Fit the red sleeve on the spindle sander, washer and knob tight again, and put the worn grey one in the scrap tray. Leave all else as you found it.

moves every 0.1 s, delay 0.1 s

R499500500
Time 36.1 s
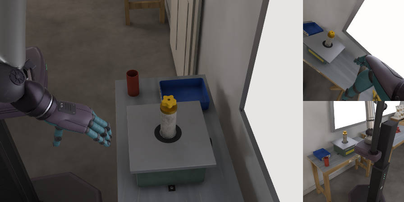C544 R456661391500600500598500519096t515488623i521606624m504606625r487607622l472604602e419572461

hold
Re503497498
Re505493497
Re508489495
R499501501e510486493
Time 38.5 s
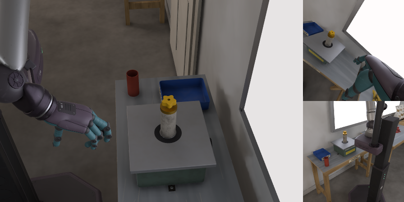C544 R455662391500600500598500519096t515488623i523605624m506606625r489550602l476560605e428560454

Rl500499479
Rr501500498l500500495
R500499502500501500500t500506501i500491501m500493500r500501496l500500496
R505500507500504500500t500512501i500485501m500488500r500501496
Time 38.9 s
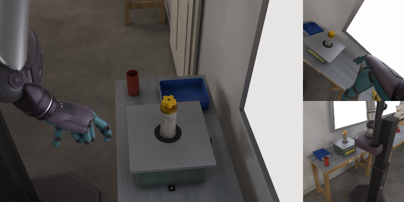C544 R455662391500600500598500519096t515488623i523606624m506606625r490539570l478539564e428560454

R511500515500508500500t500513501i500487500m500488500
R520502526500514500500t500513500i501490500m500488500
R527503535500519500500t500506500m500495500
R531505541500523500500t500505500i500497500m500495500
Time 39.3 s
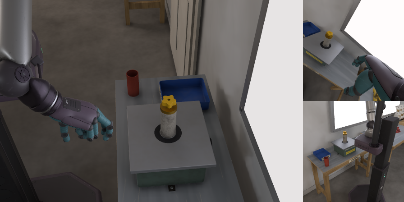C544 R459662395500600500599500511073t515503624i523589625m506592625r490540566l478539560e426558459

R533506543500524499500t500505500i500498500m500498500
R533508543500525499500t500515500i499493500m500493500r500500498l501501498
R533510543500525500500t500506500i500497500m500497500r500500499l500500499e483495531
R532511543499525500500t500496500i500502500m501500500r500500501e490498530
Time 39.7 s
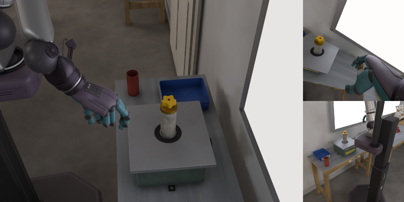C544 R470664409500600500599500484058t515512624i524583625m506586625r490540566l479539559e419554470

R532512543499525500500r500500501l500500501e497502531
R532512543499525500500m500501500e505507535
R533514542500524500500e517516548
R533514541500524500500e528531571
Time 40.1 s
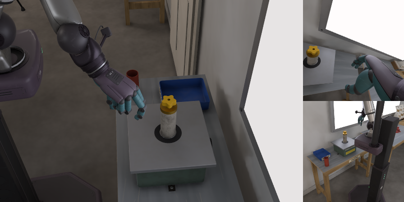C544 R480668422500600500591500459061t515509625i524585625m507586625r490540566l478539559e417554481

R534515541500524499500e534551594
R534514541500525499500e531571607
R533514541499525499500e523587606
R532515541499525499500e514595593
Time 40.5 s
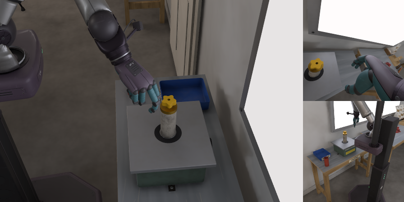C544 R491673435499600501577501436062t515508624i524585625m506586625r490540566l478539560e427568508

R531517540500525499500e508596575
R531519539500525499500e505592556
R529521537500524499500e504581538
R524519530500520500500e504563523
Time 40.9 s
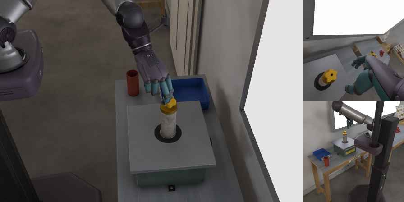C544 R504679451500600500553500415063t515508624i524585625m506586625r490540566l478539560e431599536

R517516522500516500500
R509510512
hold
R501501500
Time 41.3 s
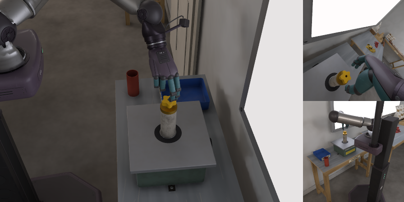C544 R510684460500600499536500407063t515508624i524585625m506586625r490540566l478539560e432617542

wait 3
R499499499
hold
R498498498
hold
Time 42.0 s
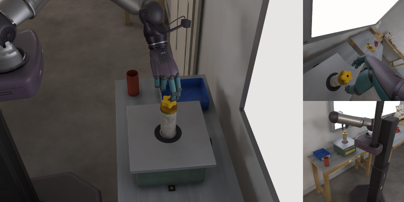C544 R511685460500600500534500406063t515508624i524585625m506586625r490540566l478539560e433617542

hold
hold
R499505498500506500500
R499512497500513500500
R499519497500519500500
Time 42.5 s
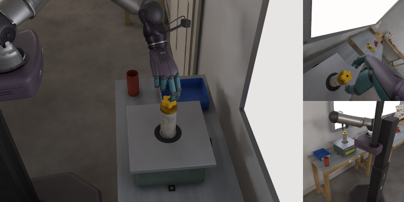C544 R511685460500600500533500405063t515508624i524585625m506586625r490540566l478539560e433618542

R500523497500521499500t500505500i500495500m500495500
R499522498500516499500
R499519498t500505500i500495500m500495500
R499512499501503500500t500504500i500495500m500495500e503510499
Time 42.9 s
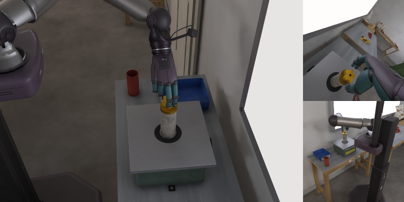C544 R511692460500600499512499401055t515511625i524582625m506582625r490540566l478539560e436627541

R499506499t500504500i500495500m500495500
Rt500504500i500495500m500495500
Rt500504500i500495500m500495500
Rt500504500i500495500m500495500
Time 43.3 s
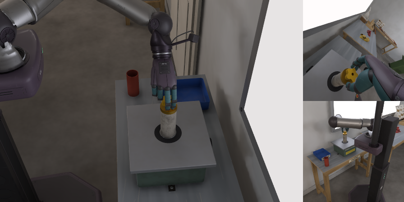C544 R511695460500600500509500400045t515516625i524576626m506576625r490540566l478539560e437629541

Rt500504500i500499500m500495500
Rt500501500i500499500m500499500
Rt501515497i499492498m500493497r500500499l501500499
Rt502529492i498484496m500486495r500500497l501500497
Rt504539486i498479494m500481492
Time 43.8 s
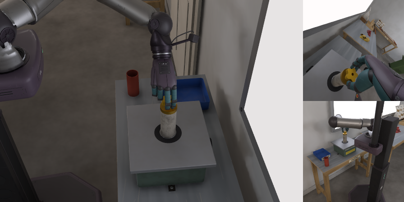C544 R511695460500600500509500400038t515520624i524573625m506573625r490540566l479539559e437629541

R499499499500498500500t504537486r500500497l501500497
R499499499500493500500t504538486i498478494m499480493r500500497
R500499499500487500500t504535488i497480495m499481494r500500497l500500498
R500499499500480500500t503528491i497483496m499484495r500500497l500500498
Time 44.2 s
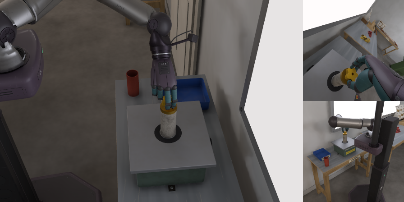C544 R511695460500600500511500401036t515522624i525572625m506572625r490540562l479539556e436629541

R500500499500472500500t503532489i497481495m500483494r500500497l500500498e494473500
R500500499500463500500t504536487i498479494m500481493r500501497l500501498
R500500499500462499500t504538486i498478494l500501498
R500500499500468499500r500501498
